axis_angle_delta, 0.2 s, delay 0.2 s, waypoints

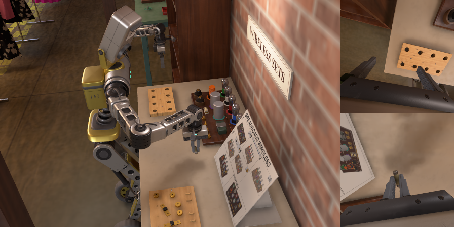R 391 -341 79, 0 -1 -100, -100 0 0, 12. L 290 370 191, 0 0 -100, 0 -100 0, 110. Base. Camera 241 -1636 1216, 3 82 -58, 99 -9 -7

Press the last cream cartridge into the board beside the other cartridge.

right position: 1.9 9.9 0.0; rotation: 0.76 -0.59 0.28 0.4; gripper: 0.0
left position: 0.1 0.0 0.0
base: 0.0 0.0 0.0
